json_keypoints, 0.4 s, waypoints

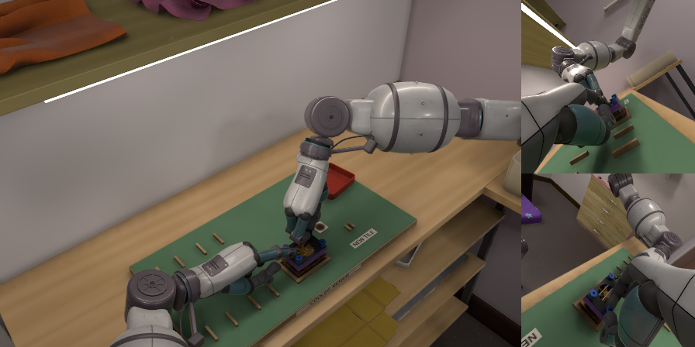R 627 -31 64, 0 -1 -100, -30 95 0, 0, tips 23 44 132, 27 70 136, 9 56 79. L 624 92 24, -1 -61 -79, 0 79 -61, 0, tips 44 -96 117, 40 -136 150, 7 -50 80. Base. Camera 135 471 799, 61 -48 -63, -64 -77 -3
{"right": {"points": [627.8, -30.2, 184.2, 630.3, -40.4, 64.2, 624.2, -21.4, 64.1], "thumb": [22.7, 43.8, 132.5], "index": [27.0, 70.4, 135.7], "middle": [8.5, 55.9, 79.0]}, "left": {"points": [624.8, 165.7, 118.6, 623.6, 100.1, 17.6, 623.7, 84.3, 29.8], "thumb": [44.0, -95.8, 117.4], "index": [40.4, -136.3, 149.5], "middle": [7.4, -50.3, 80.1]}, "base": [0.0, 0.0, 0.000]}

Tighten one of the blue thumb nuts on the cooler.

{"right": {"points": [628.0, -33.3, 182.2, 626.4, -43.7, 62.2, 628.6, -23.8, 62.1], "thumb": [26.4, 58.9, 124.8], "index": [31.0, 53.9, 125.6], "middle": [8.6, 55.2, 79.6]}, "left": {"points": [622.6, 159.4, 110.2, 622.2, 99.0, 6.0, 622.0, 82.6, 17.4], "thumb": [44.6, -95.6, 118.3], "index": [38.9, -114.7, 155.4], "middle": [7.4, -50.3, 80.0]}}
